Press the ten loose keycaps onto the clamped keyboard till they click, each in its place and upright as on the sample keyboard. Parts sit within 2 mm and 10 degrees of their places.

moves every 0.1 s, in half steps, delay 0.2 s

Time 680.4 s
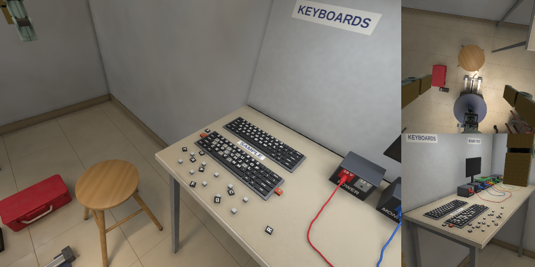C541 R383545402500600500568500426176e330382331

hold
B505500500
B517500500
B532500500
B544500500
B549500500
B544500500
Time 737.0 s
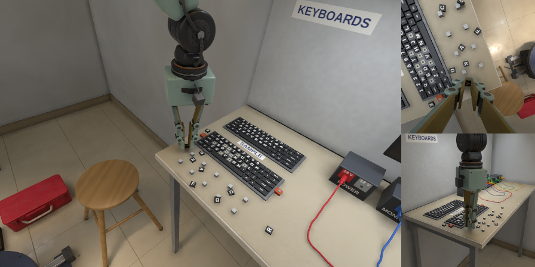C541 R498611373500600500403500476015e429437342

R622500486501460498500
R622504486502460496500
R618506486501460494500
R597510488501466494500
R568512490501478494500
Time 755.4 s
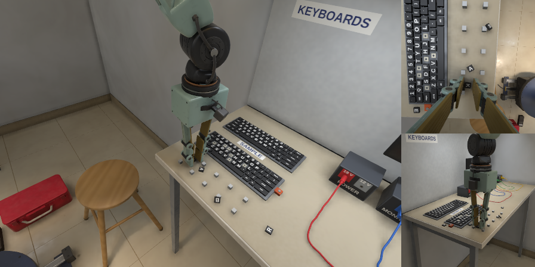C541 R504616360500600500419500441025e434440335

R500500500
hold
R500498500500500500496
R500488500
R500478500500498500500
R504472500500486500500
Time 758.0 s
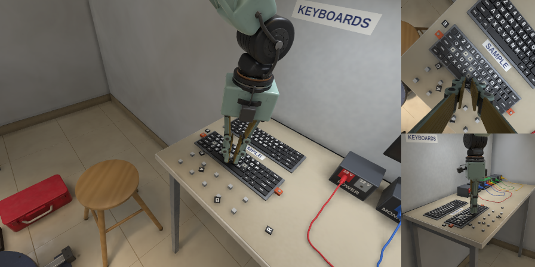C541 R534610358499600500600501494015e444455330

R534502497501420498500
R529510499501434498500
R518512499499456497500
R510512498499476497500
R504512500
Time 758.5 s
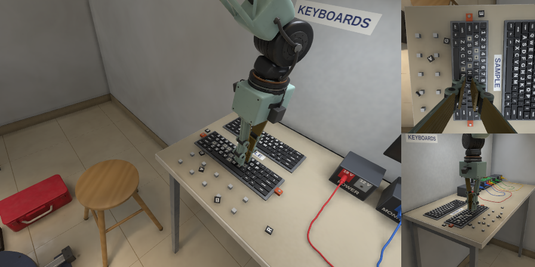C541 R542611358498600500580501560015e448463330

R502512501501500498500
R500508500
hold
hold
R500502500500500500510
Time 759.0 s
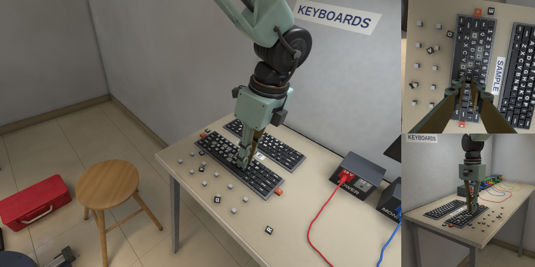C541 R544613358500600500574500568015e448465330

R500502500500500500505
hold
hold
R498500499
R498498499
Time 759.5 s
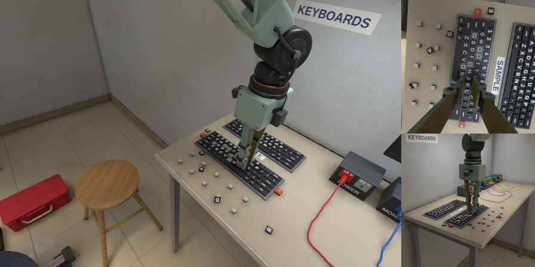C541 R544613358500600500574500568020e449465330

R500494500500500500480
hold
hold
hold
R500502500
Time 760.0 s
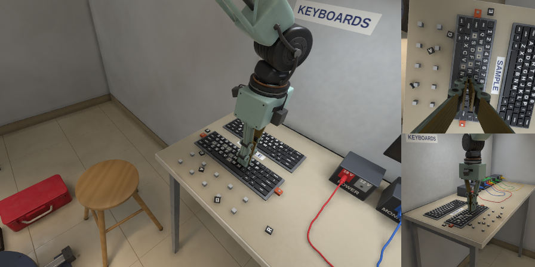C541 R544612358500600500574500568000e448464330

R501508498
R502518496
R501534498
R500538500
R500540500
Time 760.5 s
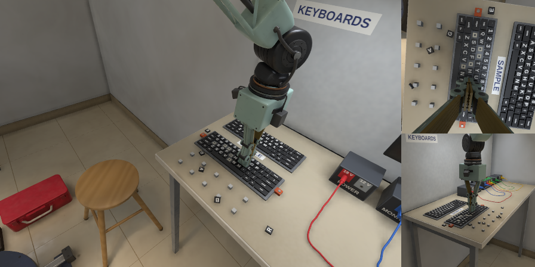C541 R544614358500600500574500568000e449465330

hold
hold
R501512498
R502488496500500500519
R502480486500498500500
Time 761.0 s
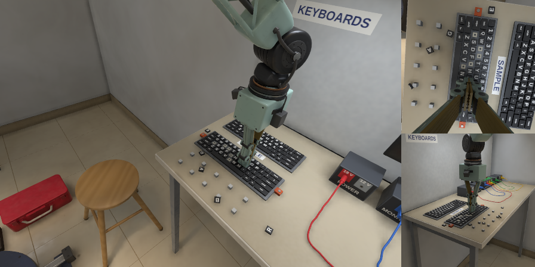C541 R544614358500600500574500568000e449466330

R505478469500496500500
R509488440500494500500
R513494416500492500500
R514496397500490500500
R517498392500490500500
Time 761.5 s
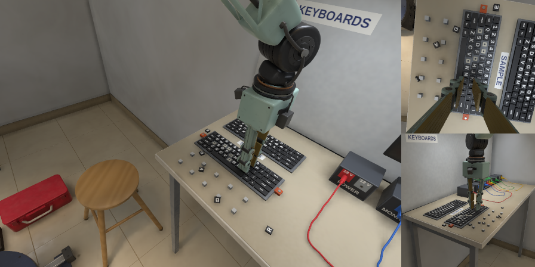C541 R545611351500600500572500569025e449462326

R516500389499490502500
R515500391499490502500
R515504395500490500500
R513504405498492499500
R510504428498494499500
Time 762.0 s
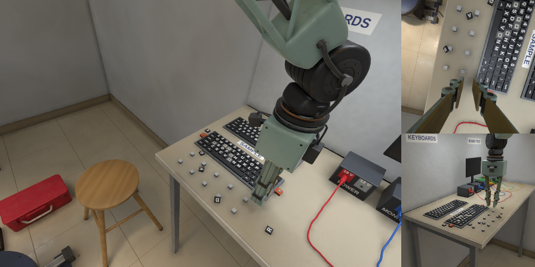C541 R549610323500600501565500576025e452461308

R507510455498496499500
R504516480
R502522495
R500522500
R499518502
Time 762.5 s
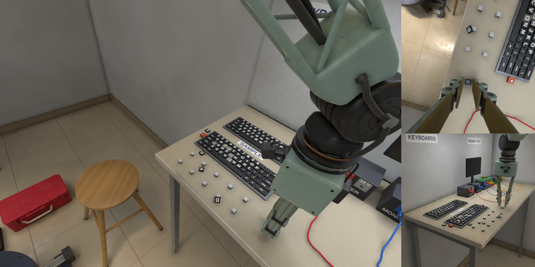C541 R551612307500600501561499579025e453462298

R499510502
hold
hold
hold
R500500500500500500488
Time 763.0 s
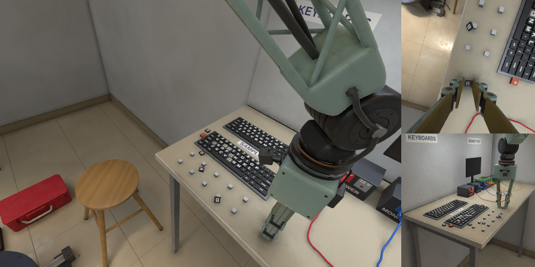C541 R551616307500600500561500579025e454465299

hold
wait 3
R500500500500500500496
R500498500
R500488500
R499478502
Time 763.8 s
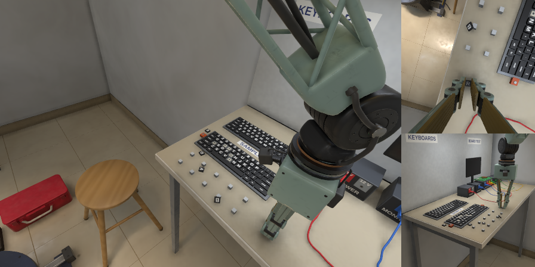C541 R551616307500600500561500579015e454465299

R495472515500510500500
R492476534499524502500
R485482563499544502500
R480490585497562501500
R475496596497570501500
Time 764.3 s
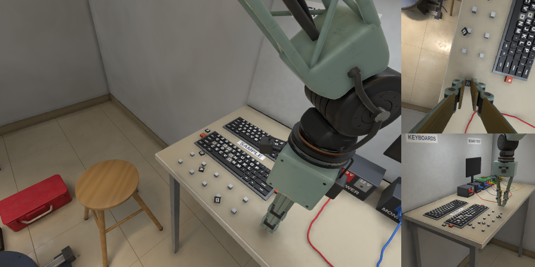C541 R550611310500600501567499574015e453461301

R476500601500572500500
R476500601502572501500
R475500598502572501500
R475500598502572501500
R476500601503574499500
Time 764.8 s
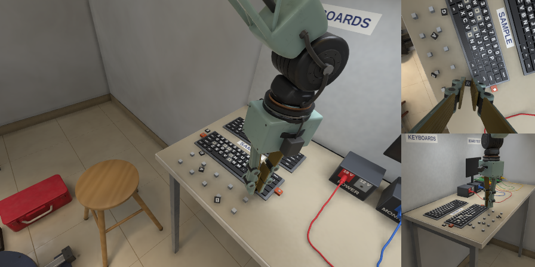C541 R544610335500600499598500521015e449458316

R476500601503574499500
R476502599502572501500
R477504597502570501500
R479506587502562501500
R483508563502546501500
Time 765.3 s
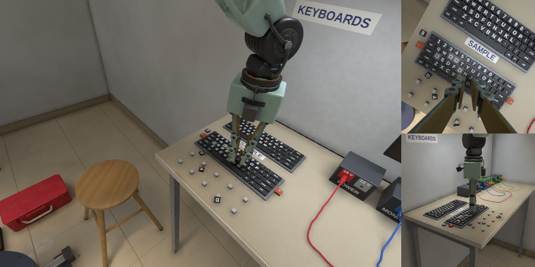C541 R538610361500600499590499455015e445458332

R491512535503528499500
R496514514
R498512504
R500508500502500501500
hold
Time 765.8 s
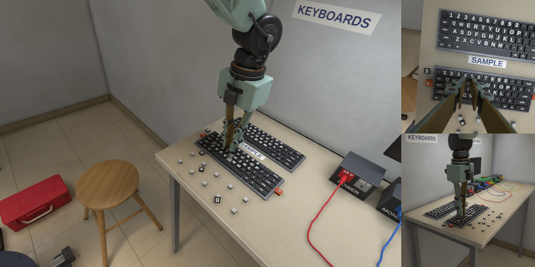C541 R534612375500600499568499427015e443461341

hold
R500502500
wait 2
R500502500500500500510
R500502500500500500505
hold
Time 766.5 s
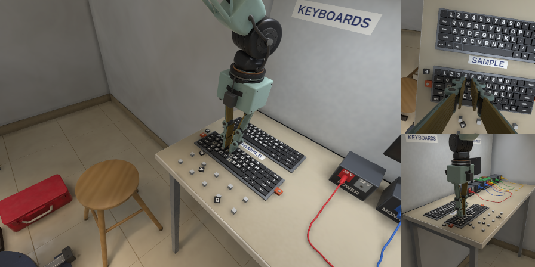C541 R534613375500600500568500426015e444462340

R500502500
R500500500
R500496500
R500494500500500500480
hold
hold
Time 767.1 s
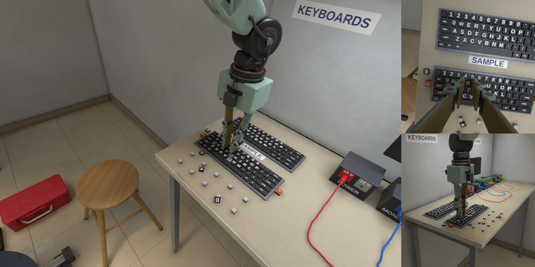C541 R534613375500600500568500426020e444461340

hold
R500502500
R500508500
R500520500
R500534500
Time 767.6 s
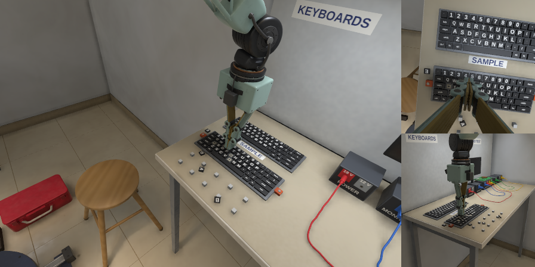C541 R534613375500600500568500426000e443461340

R500540500
hold
hold
R500512500
R498488499500500500521
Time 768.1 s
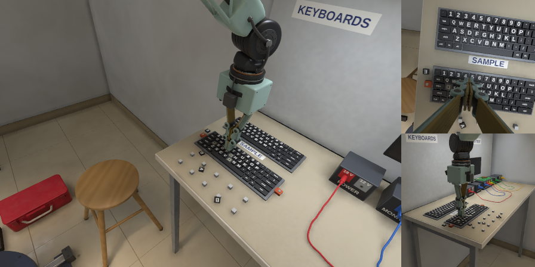C541 R534614375500600500568500426000e444463340

R488480497
R473476492
R447488486500502500500
R424496480499504502500
R412496477
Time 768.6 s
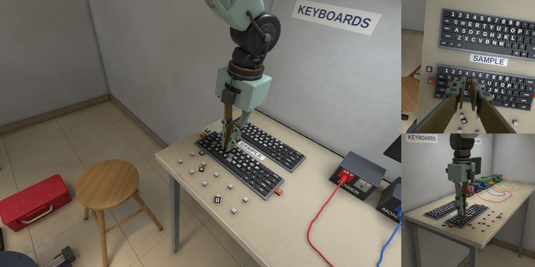C541 R530611374500600501568500426026e441454339

R416500478499502502500
R436504483499502502500
R459508489498502504500
R481516494
R495524498
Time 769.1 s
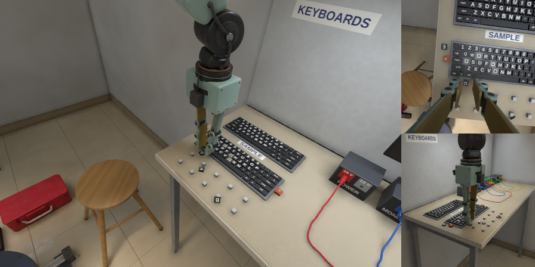C541 R512611369502600501566499425027e434442338

R500524500
R502518501
R500508500
R500504500
hold
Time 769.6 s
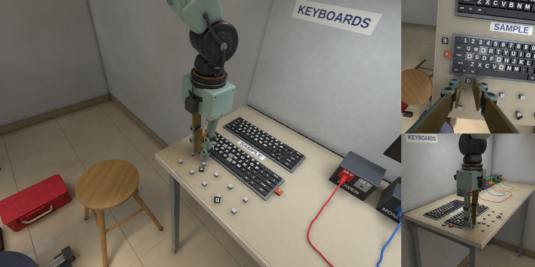C541 R509616368500600500566500424027e435444339

hold
R500500500500500500486
hold
hold
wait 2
R500500500500500500496
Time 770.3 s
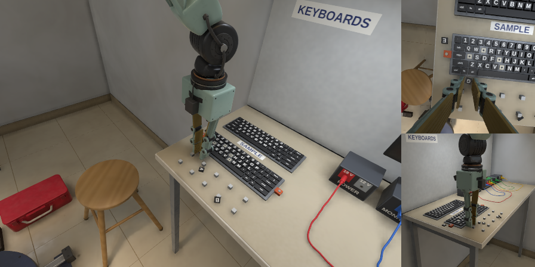C541 R509616368500600500566500425016e435445339

R500494500
R500484500
R503474499500508500500
R506472501500522500500
R513478499500544500500
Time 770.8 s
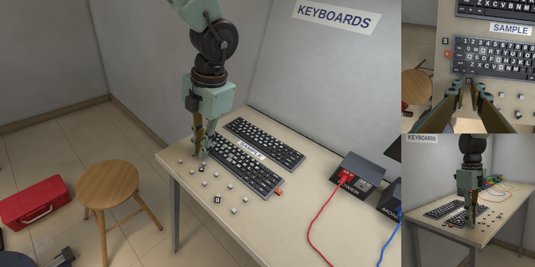C541 R509614368500600500565500424015e435444339

R520488500500566500500
R524494500500580500500
R526498500500582500500
R526500500500582500500
R526500500500584500500
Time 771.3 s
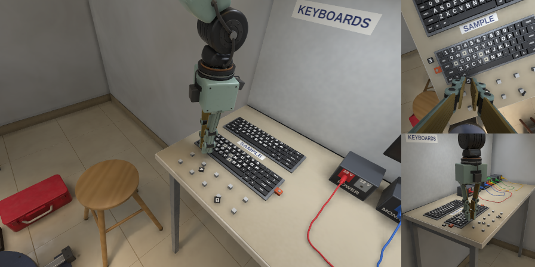C541 R514610368500600500518500402015e435443338

R526500500501584498500
R523500501499584497500
R524502500499584497500
R526500500501584498500
R526500500501584498500
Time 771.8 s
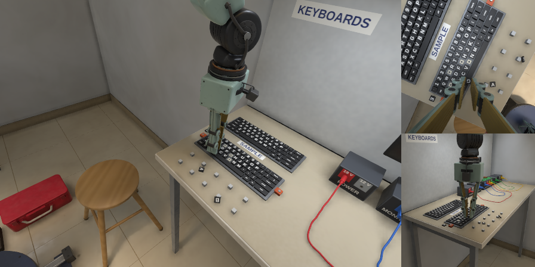C541 R520610368500600500444500417015e437447337

R526500500501584498500
R526502500500584500500
R524500500500584500500
R524500500501584498500
R526500500501586498500
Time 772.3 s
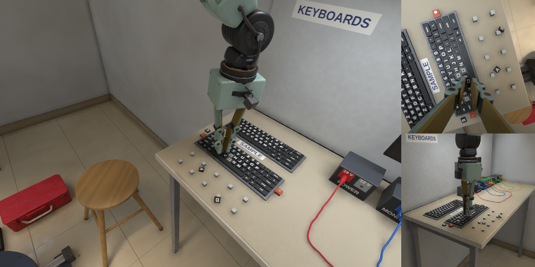C541 R527610368499600500402499480015e440452337

R527502499501584498500
R524504500500584500500
R522504499499578497500
R519508502499560497500
R513512501501540498500
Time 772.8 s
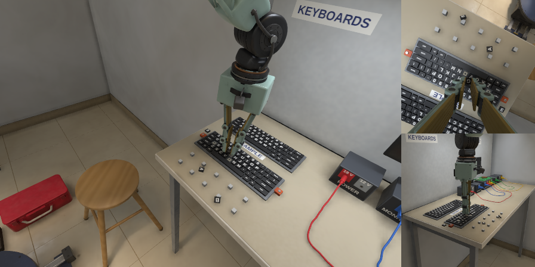C541 R534610368499600500416499554015e443457336

R506514501
R500512500
R500510500500500500500
R500506500
hold
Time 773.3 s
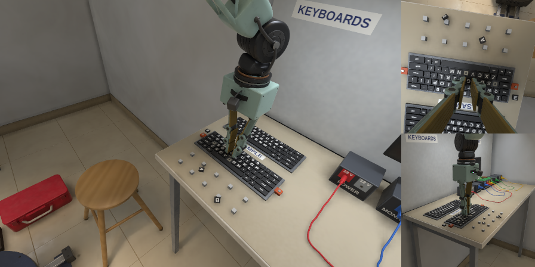C541 R536613368500600500432500573015e445461336

hold
R500500500500500500510
R500500500500502500505
hold
R500500500500500500500
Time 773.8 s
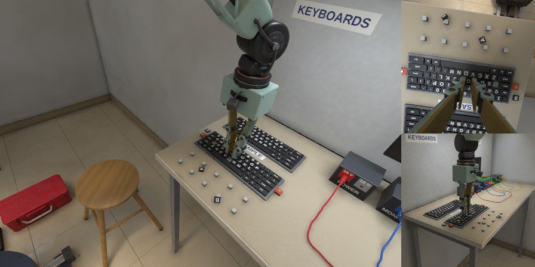C541 R536613368500600500432500573015e445461336

hold
R500498500
R500494500500500500480
hold
hold
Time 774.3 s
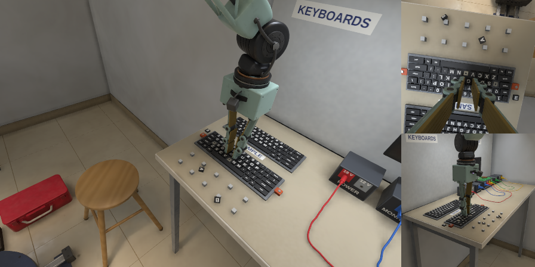C541 R536613368500600500432500574017e445461336

hold
R500502500
R498508499
R497518497
R497530497
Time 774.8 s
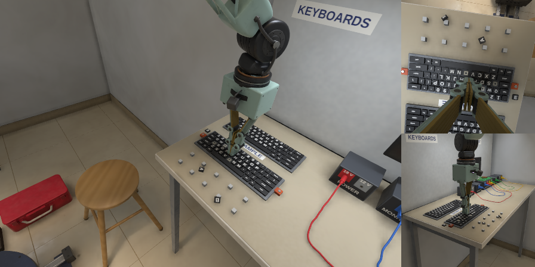C541 R536613368500600500432500574000e445461336

R498538499
R498540499
hold
hold
R498512499
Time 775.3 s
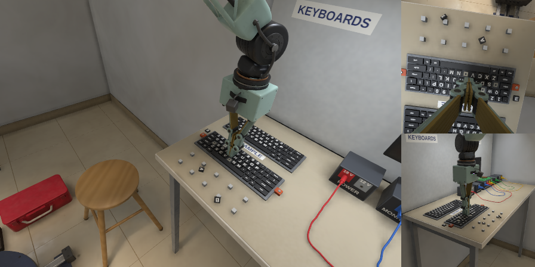C541 R536614368500600500432500574000e445462336

R497488497498498499519
R493478482500492500500
R487476464500484500500
R477490429500470500500
R466496402500456500500
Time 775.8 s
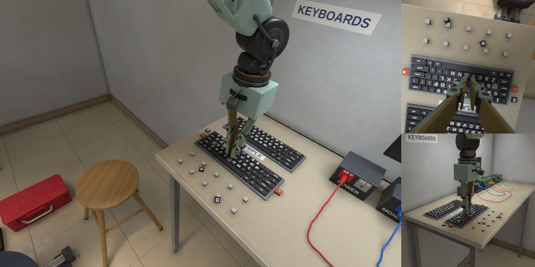C541 R535611366500600500429500571016e444459335

R462494378500446500500
R459496375499444502500
R457502379498446504500
R462502387498450504500
R472506414497462503500
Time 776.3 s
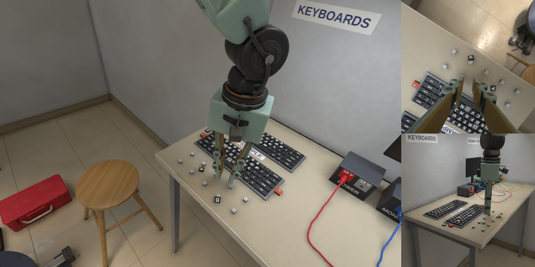C541 R525610338501600501406501535025e441445320

R482508446497476503500
R490518478497488503500
R499524493
R500524500
R500518500
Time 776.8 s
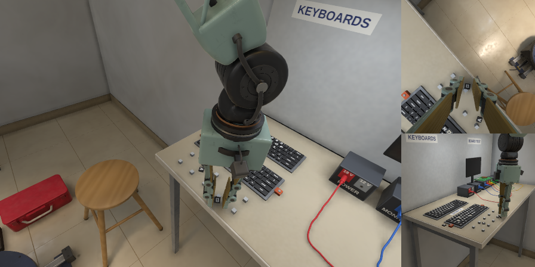C541 R520614322500600501400500510025e442442309

R500508500
hold
hold
hold
R500500500500500500486
hold
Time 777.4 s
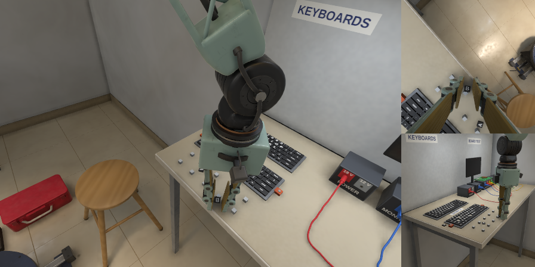C541 R520616322500600500400500510025e443444310

hold
hold
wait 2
R502500496500500500494
R503498493
R506498487
